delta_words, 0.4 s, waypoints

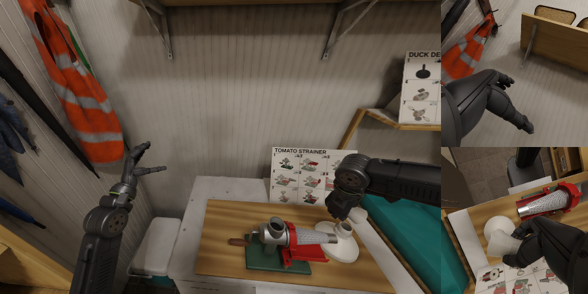R 423 439 295, 73 62 31, -54 79 -30, 35, tips 12 15 104, 18 63 105, 3 61 106, -11 60 102, -23 57 92. L -211 283 381, 69 0 73, 61 55 -57, 81, tips 13 10 103, 18 -89 104, 3 -90 105, -11 -90 102, -24 -88 86. Base. Camera 683, 0 55 84, 100 0 0

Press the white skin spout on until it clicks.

R right 47 down 38 near 54 tipnear 8 ccw 23 tipright 12 close 15t501520496i499490498m500494498r501498499l500500500 L right 1 up 1 near 1 tipaway 0t500500500 B500500500
